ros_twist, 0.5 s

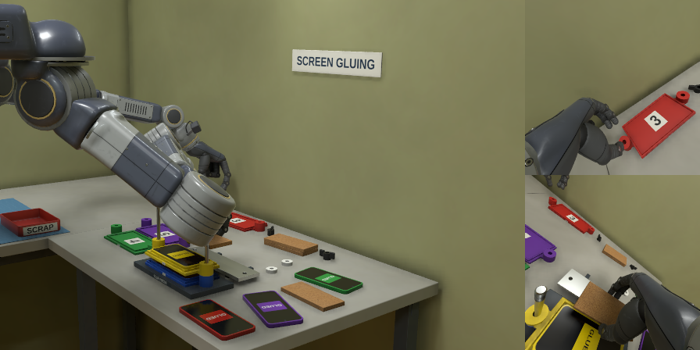R 426 -123 88, 1 0 -100, 100 0 1, 52, tips 15 12 125, 24 79 126, 7 80 125, -10 42 58, -22 41 53. L 709 254 84, -2 -21 -98, -100 9 0, 31, tips 15 -24 124, 24 -70 125, 7 -70 125, -10 -40 66, -21 -39 60. Base. Camera -307 -1252 500, 61 77 -20, 79 -62 2

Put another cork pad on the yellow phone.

right_twist: {linear: {x: -0.100, y: 0.007, z: -0.017}, angular: {x: 0.00, y: 0.00, z: 0.00}}
right_gripper: {position: 0.037}
right_thumb: {thumb_x: 0.000, thumb_y: 0.000, thumb_z: 0.000}
right_index: {index_x: 0.000, index_y: 0.000, index_z: 0.000}
right_middle: {middle_x: 0.000, middle_y: 0.000, middle_z: 0.000}
right_ring: {ring_x: 0.000, ring_y: 0.000, ring_z: 0.000}
right_little: {little_x: 0.000, little_y: 0.000, little_z: 0.000}
left_twist: {linear: {x: -0.001, y: 0.000, z: 0.001}, angular: {x: 0.00, y: 0.00, z: 0.00}}
left_gripper: {position: 0.031}
left_thumb: {thumb_x: 0.000, thumb_y: 0.000, thumb_z: 0.000}
left_index: {index_x: 0.000, index_y: 0.000, index_z: 0.000}
left_middle: {middle_x: 0.000, middle_y: 0.000, middle_z: 0.000}
left_ring: {ring_x: 0.000, ring_y: 0.000, ring_z: 0.000}
left_little: {little_x: 0.000, little_y: 0.000, little_z: 0.000}
cmd_vel: {linear: {x: 0.000, y: 0.000}, angular: {z: 0.000}}
